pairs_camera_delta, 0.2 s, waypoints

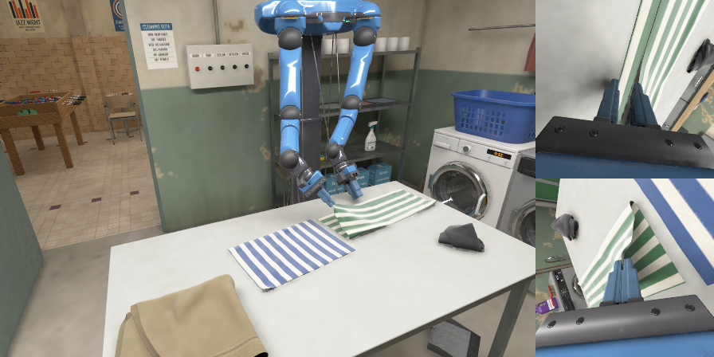R 236 90 1162, 69 72 -3, -70 68 23, 2. L 386 73 1346, 40 88 -24, 42 -42 -81, 20. Base. Camera 1476, -3 -92 -39

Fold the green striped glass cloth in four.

R: position x=+1 y=-1 z=-2 rotation rx=-0.6 ry=-0.7 rz=+0.1 grip=-2 | L: position x=-6 y=+2 z=-2 rotation rx=-0.5 ry=+4.5 rz=-0.4 | base forward=+0 left=+0 turn_left=+0.0
